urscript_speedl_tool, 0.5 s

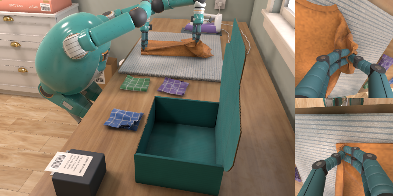R -24 559 1496, -4 96 -27, 10 27 96, 0, tips 0 -4 146, 12 7 147, -12 5 146. L 280 500 1439, -4 97 -25, 6 -25 -97, 0, tips 0 17 143, 12 5 144, -12 4 144. Base. Camera 1382, 0 53 85, 100 0 0

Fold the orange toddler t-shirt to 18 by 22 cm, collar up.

speedl(in_tool([0.000, 0.000, 0.000, 0.00, 0.00, 0.00]), a=5) # right
rq_move(255) # right
set_thumb([0.000, 0.000, 0.000]) # right
set_index([0.000, 0.000, 0.000]) # right
set_middle([0.000, 0.000, 0.000]) # right
speedl(in_tool([-0.017, 0.011, -0.042, 0.00, 0.00, 0.00]), a=5) # left
rq_move(255) # left
set_thumb([0.000, 0.000, 0.000]) # left
set_index([0.000, 0.000, 0.000]) # left
set_middle([0.000, 0.000, 0.000]) # left
set_base([0.000, 0.000, 0.000])
